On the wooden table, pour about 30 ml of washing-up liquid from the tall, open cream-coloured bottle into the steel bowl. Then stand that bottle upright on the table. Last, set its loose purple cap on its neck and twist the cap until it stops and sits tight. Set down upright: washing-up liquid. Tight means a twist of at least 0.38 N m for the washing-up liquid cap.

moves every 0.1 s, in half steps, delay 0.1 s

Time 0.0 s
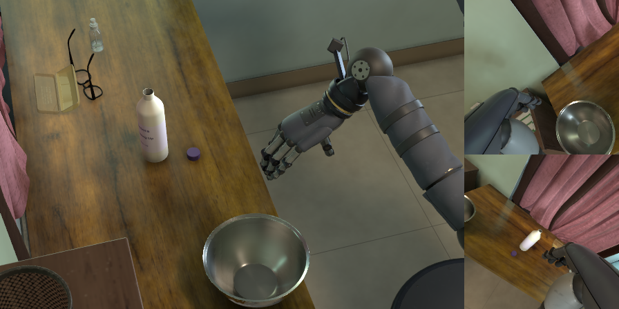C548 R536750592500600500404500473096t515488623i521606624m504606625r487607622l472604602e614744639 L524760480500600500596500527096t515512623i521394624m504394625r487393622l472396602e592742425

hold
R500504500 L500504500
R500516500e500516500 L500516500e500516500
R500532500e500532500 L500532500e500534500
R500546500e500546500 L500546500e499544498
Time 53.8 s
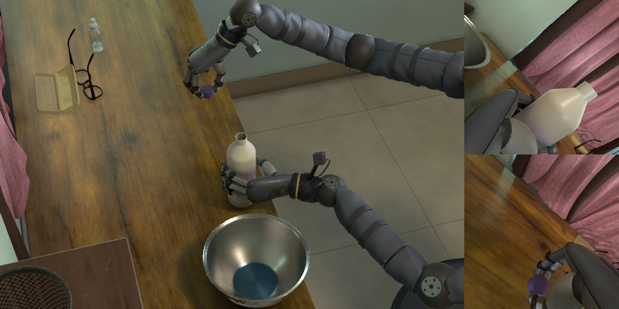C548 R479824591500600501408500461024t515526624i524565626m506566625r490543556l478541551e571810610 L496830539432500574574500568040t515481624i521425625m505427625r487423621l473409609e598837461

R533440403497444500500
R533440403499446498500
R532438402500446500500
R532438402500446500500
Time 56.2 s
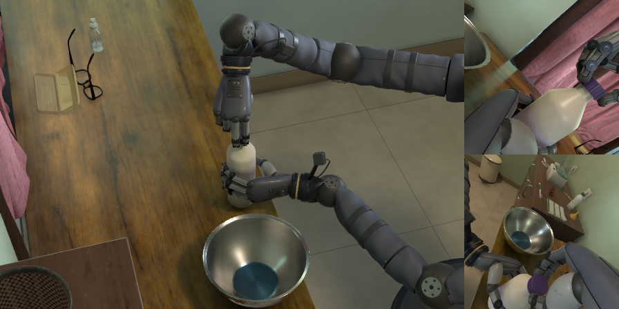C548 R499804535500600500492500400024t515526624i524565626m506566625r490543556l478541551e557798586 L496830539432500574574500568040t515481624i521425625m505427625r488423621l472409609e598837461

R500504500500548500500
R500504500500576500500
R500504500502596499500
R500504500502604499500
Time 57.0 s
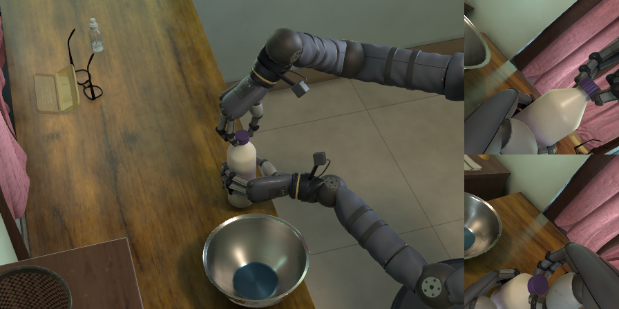C548 R499805535500600500407500463024t515526624i524565626m506566625r490543556l478541551e561804596 L496830539432500574574500568040t515481624i521425625m505427625r488423621l472409609e598838461

R500504497500604500500t503517496m499492497e479458460
R500504497500594500500e481440466
R499504498502582499500e487426472 Le500502500
R499504498502576499500e492404472
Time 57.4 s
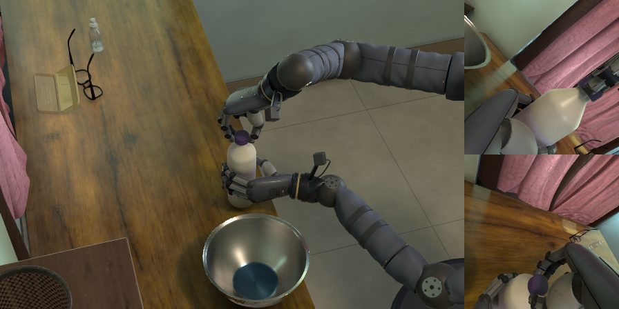C548 R499805535500600499407500537024t515526624i524565626m505565625r490543556l478541551e557796588 L496830539432500574574500568040t515481624i521425625m504427625r488423621l473409609e598838461

R500504497502576499500e501384467 Le497494497
R501506502502580499500e505386454
R498504501502578499500e509408443
R498504501502568499500e508432438
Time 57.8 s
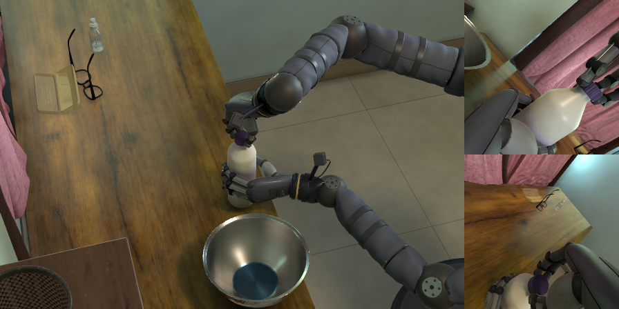C548 R499805535500600499442500581024t515526624i524565626m505565624r490543556l478541551e557773581 L496830539432499574574500568040t515481624i521425625m504427625r488423621l473409609e598837461

R500504500500548500500e507454452
R500502500500522500500
hold
hold
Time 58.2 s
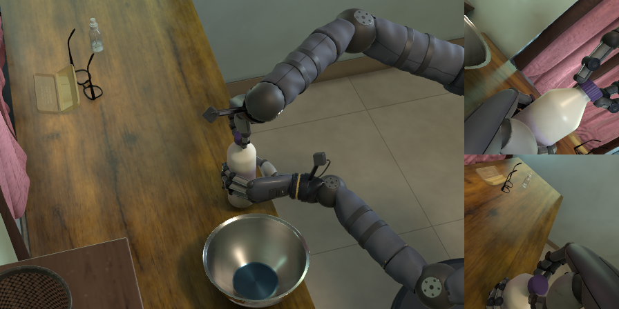C548 R499805535499600500474500597024t515526624i524565626m505565624r490543556l478541551e558763571 L496830539432500574574500568040t515481624i521425625m504427625r488423621l473409609e598837461

hold
R500502497t501509498i499495499m500496499
R500500497t500501500i500500501m500499500e503492497
R500500500t500498500i500501500m500501500
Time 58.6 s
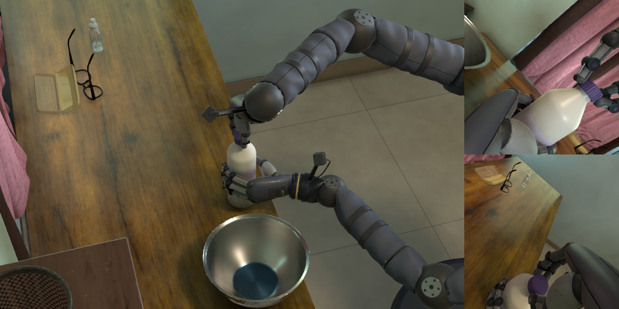C548 R499805535500600500474500597024t515525624i524565626m505565624r490543556l478541551e558763571 L496830539432500574574500568040t515481624i521425625m504427625r488423621l473409609e598837461

R500500500500496500500t500497500i500502500m500503500 Lt504466491r500505499l499500500
R500500500500476500500t500497500i500504499m500504500e511478516
R500500500500452500500t500496500i500508499m500506500r500499502l500499501e521464537
R501498502500424500500t500498500m501504500r500500504l501497503
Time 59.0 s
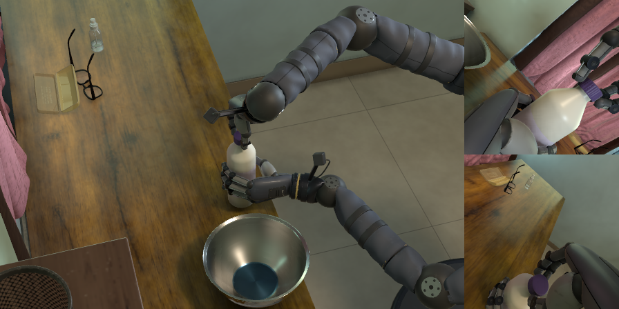C548 R499805535500600500462500593032t515522625i524569626m505569625r490543556l478541551e561758575 L496830539432500574574500568040t516481624i521425625m504427625r488424621l473409609e598837461

R501498502499404498500i500503500r500499504l501498505
R501498502499398498500r500497504
R500500500500396500500r500497504
R502498499498394501500r500500503l500500502
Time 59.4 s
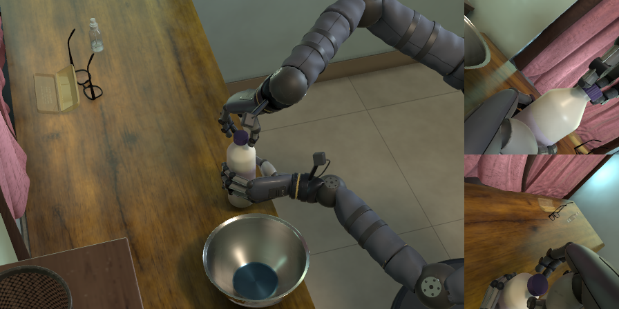C548 R499805536501600500416501554037t515520625i524573625m506572625r490542560l479539555e565758589 L496830539432500574574500568040t516481624i521425625m504427625r487424621l472410609e598837461

R502498499498396501500r500501504e529534577
R500498500498398501500r500500502l500500502
R498498501497400500500r500500502
R498500501497404500500r500499501l500500502
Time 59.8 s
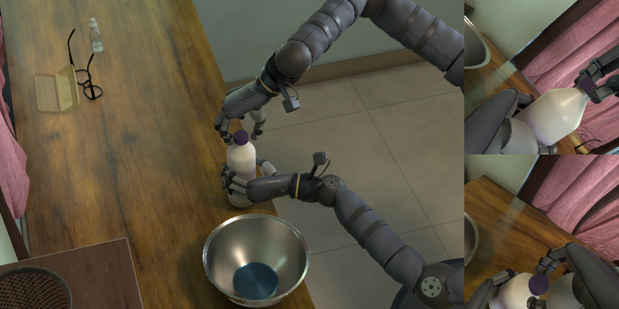C548 R499805535500600501402500479037t515520625i524573626m506572625r490541565l478539557e570766605 L496830539432500574574500568040t516481624i521425625m504427625r487424621l472410609e598837461

R498500501498406501500e498528510
R499498498498406501500e484534490
R499498498499404498500
R500502500499410498500
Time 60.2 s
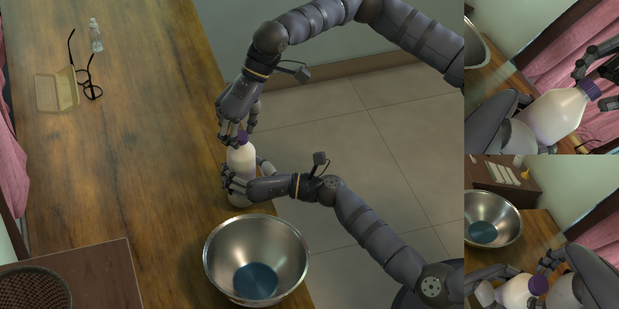C548 R499805535499600500440500420037t515520625i524573626m506572625r490540566l478539559e569773608 L496830539432500574574500568040t516481624i521425625m504427625r487424621l472410609e598837461

R500500500498426501500
R500500500498450501500 Lt502466490
R500500500500478500500
hold
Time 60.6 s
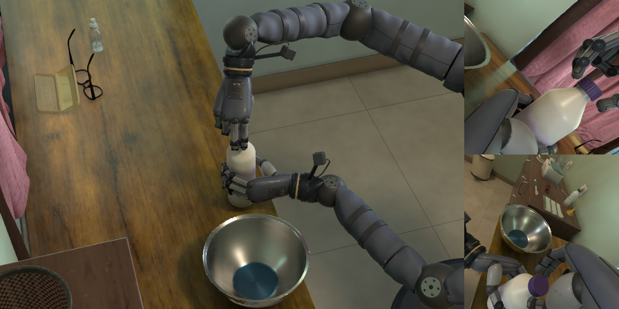C548 R499805535500600499492499400037t515520625i524573626m506572625r490540566l478539559e562778598 L496830539432500574574500568040t516481624i521425625m504427625r487424621l472410609e598837461

hold
Rt500505500i500495500m500497501
R500498500t500512500i500488500m500489501
Rt500504500i500498500m500499500
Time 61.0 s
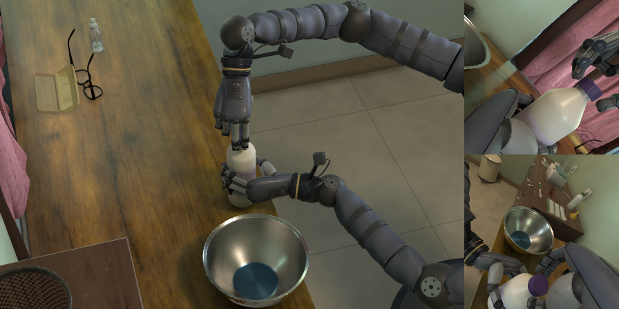C548 R499805535500600500492500400033t515523625i524571626m506571625r490540566l478539559e562778598 L496830539432500574574500568040t516481624i521425625m504427625r487424621l472410609e598837461

Rt501515496i499493498m500493497r500500498l501500499
Rt503528490i498488496m499488494r500500497l501500497
Rt504537484i498481493m499482492
R502498499t504534485r500500497
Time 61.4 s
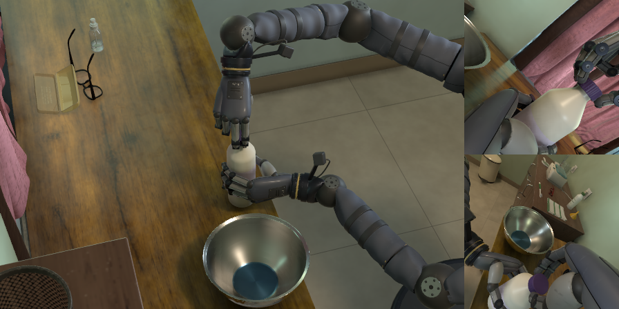C548 R499805536500600500492500400024t515528624i524567625m506568625r490540564l479539557e562778598 L496830539432500574574500568040t516481624i521425625m504427625r487424621l472410609e598837461

Rt504535485i497480494m500482493r500500497l501501498
Ri496481494l501501498
Rr500500497l501501498
Ri497481493l500500498
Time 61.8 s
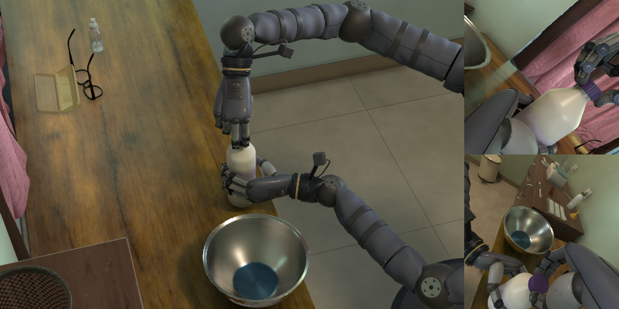C548 R499805535500600500492500400023t515529624i524566625m506567625r490540561l479540555e562778598 L496830539432500574574500568040t516481624i521425625m504427625r487424621l472410609e598837461

R500500500r500501497l500500498
R500502500500504500500
R500502500500524500500l500501498
R500502500502548499500 Lt501466490
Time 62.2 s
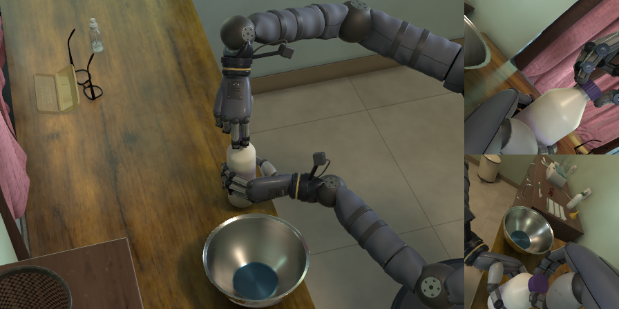C548 R499805535500600500491500400023t515528624i525566625m506567625r490541558l479540553e563778599 L496830539432500574574500568040t516481624i521425625m504427625r487424621l472410609e598837461

R500502500500572500500r499501499
R500502500500588500500e532480544
R500502500500594500500
R499502498500594500500t505536484r500501499l500501499
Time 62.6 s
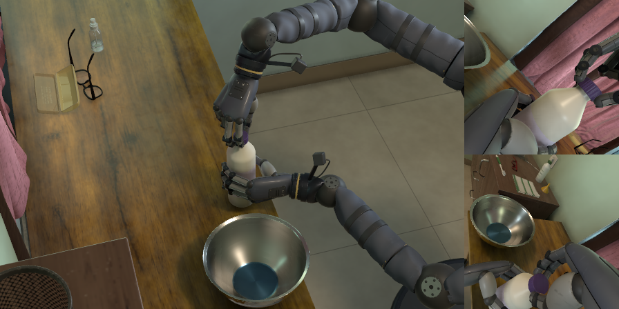C548 R499805536500600500445500417023t515528624i525565625m506567625r490541557l479541551e568775607 L496830539432500574574500568040t516481624i521425625m504427625r487424621l472410609e598837461

R499502498500596500500
R500502500500600500500e496460477
R499502498500602500500
R499502498500604500500
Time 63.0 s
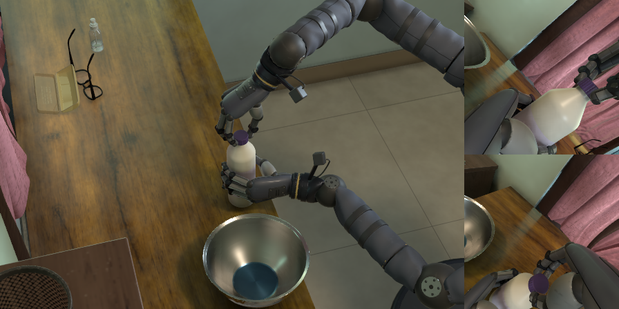C548 R499805535500600500403500474023t515528624i525565625m506567625r490542556l478542551e570769607 L496830539432500574574500568040t516481624i521425625m504427625r487424621l472409609e598837461

R499502498502606499500
R500502500502606499500e469468411
R500502500502606499500
R500504500502606499500e472484400
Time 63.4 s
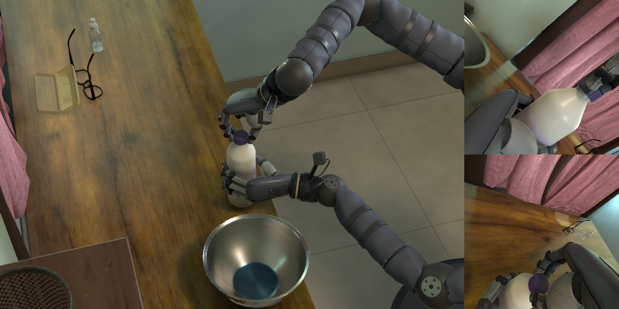C548 R499805535500600499413500549023t514528624i525565625m506567625r490542556l478542551e564762592 L496830539432500574574500568040t515481624i521425625m504427625r487424621l472409609e598837461

R502504499502596499500e484474401
R502502499502576499500e494474416
R500502500500550497500e499484443
R500502500499522498500
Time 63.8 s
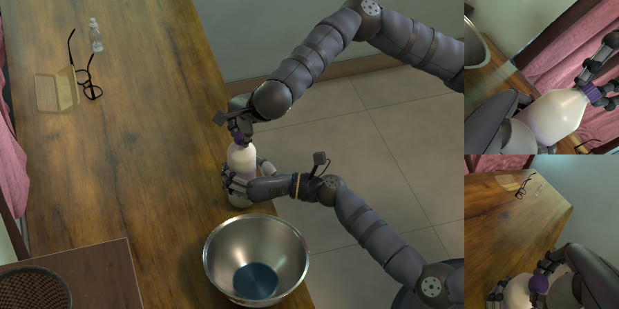C548 R499805535499600500469500595023t514528624i525565625m506567625r490542556l478542551e561756570 L496830539432500574574500568040t515481624i521425625m504427625r487424621l472409609e598837461

R500502500500506500500
hold
Rt506536484r500501500
R500500500t503519494i498490497m500491497
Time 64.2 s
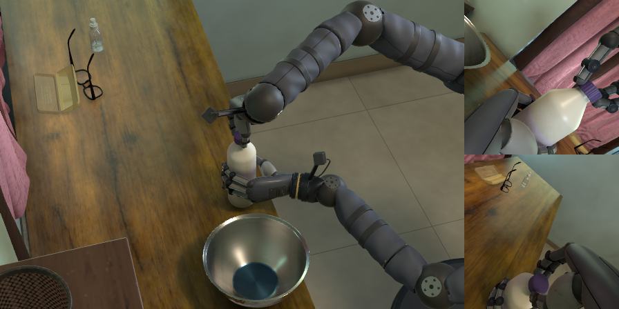C548 R499805535499600500474500597023t514528624i525565625m506567625r490542556l478542551e561756569 L496830539432500574574500568040t515481624i521425625m504427625r487424621l472409609e598837461

R500498500t499500500i500499500m500499500r500499500
Rt500499500i500501500m500501500r500499500
Rt500498500i500503500m500503500
R500498500500488500500t500498500i500504500m500504500
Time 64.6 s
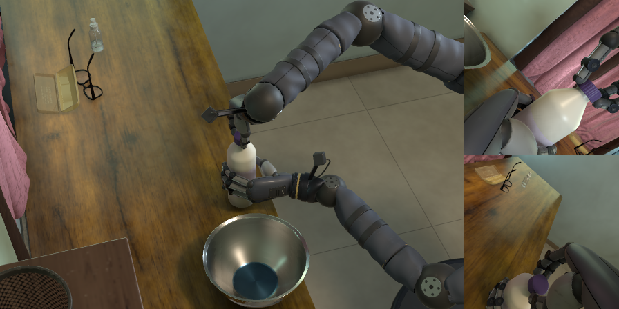C548 R499805535500600500474500597026t515525625i525566625m506567625r490542556l478542551e561756569 L496830539432500574574500568040t515481624i521425625m504427625r487424621l472409609e598837461

R500498500500466500500t500494500i500507500m500507500r500499502l500499501
R501498502500440500500i499505500m500505500r500499506l501498505
R501500502499416498500m500501500l500499504e522490578
R500500500499404498500t500499500i499500500m500499500l501498504
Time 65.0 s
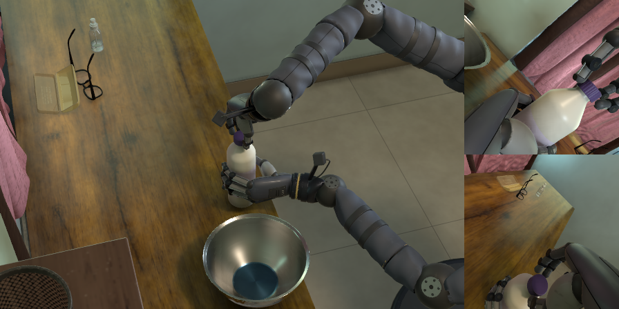C548 R499805535500600500444500583038t515520625i524573625m506574625r490541560l478540553e564754580 L496830539432500574574500568040t515481624i521425625m504427625r487424621l472409609e598837461

R500500500498400501500t500501500r500500502l500499504
R500500500498400501500r500500502e528522592
R500500500500400500500r500500502l500500503
R500498500500398500500r500500502
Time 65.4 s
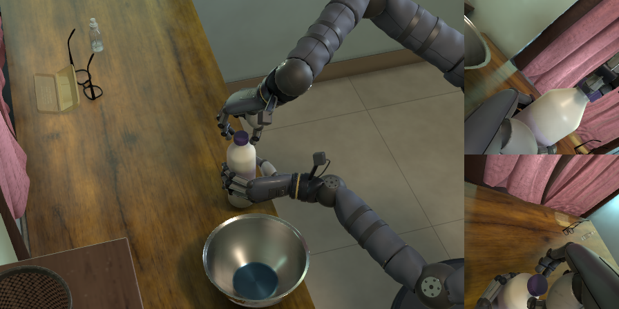C548 R499805535500600500405500532037t515520625i524573625m506573625r490541563l478539557e568757595 L496830539432500574574500568040t515481624i521425625m504427625r487424621l472409609e598837461

R500500500497398500500r500500502e519540560
R500500500497402500500
R500500500497406500500
R499500498499408498500r500500501
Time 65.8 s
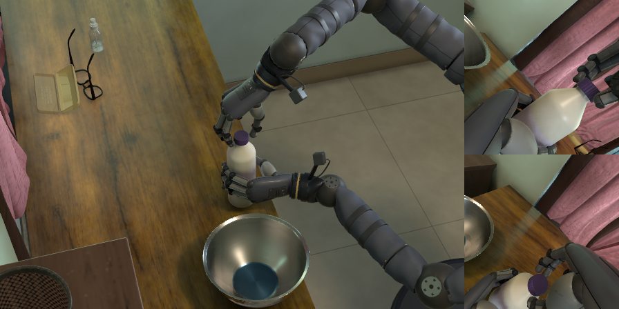C548 R499805535500600501413500450037t515521625i524573625m506573625r490541565l478539559e571767608 L496830539432500574574500568040t515481624i521425625m504427625r487424621l472409609e598837461

R497500500499406498500
R500500500497404500500
R500502500497402500500
R499502498500404500500
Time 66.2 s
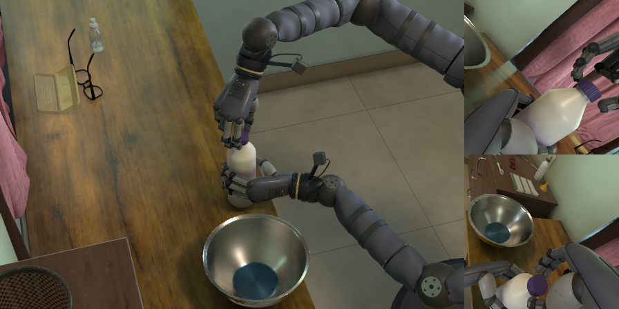C548 R499805535500600500458500409037t515521625i524573625m506573625r490541566l478539559e567773605 L496830539432500574574500568040t515481624i521425625m504427625r487424621l472409609e598837461

R500500497500420500500
R502500499500444500500
R501500502500472500500
hold
